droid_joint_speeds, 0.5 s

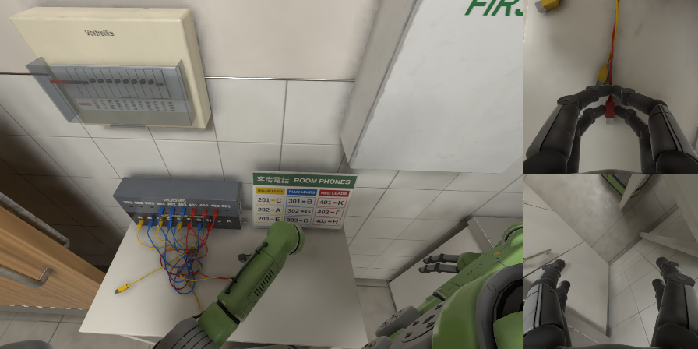R joints 66 -9 48 78 109 161 2, 243 -562 980, 0 0 -100, 77 64 0, 126, tips 18 -74 147, 18 74 147, -18 74 147, -18 -74 147. L joints -46 -10 47 61 110 143 -13, 362 -18 884, 0 32 -95, 100 0 0, 0, tips 18 7 143, 18 -5 143, -18 -13 147, -18 12 147. Torso joints 812. Base. Camera 111 -11 1657, 66 -7 -75, -11 -99 0

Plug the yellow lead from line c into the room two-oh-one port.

[0.00, 0.01, -0.01, 0.00, 0.00, 0.00, 0.00, 0.00, 0.000, 0.000, 0.000, 0.000, 0.000, 0.000, 0.000, 0.000, 0.000, 0.000, 0.000, 0.000, -0.22, -0.60, 0.29, 0.40, -0.05, -0.07, -0.43, 1.00, 0.000, -0.043, -0.026, 0.000, 0.060, -0.042, 0.000, 0.055, -0.040, 0.000, -0.055, -0.041, 0.000, 0.000, 0.000, 0.000]
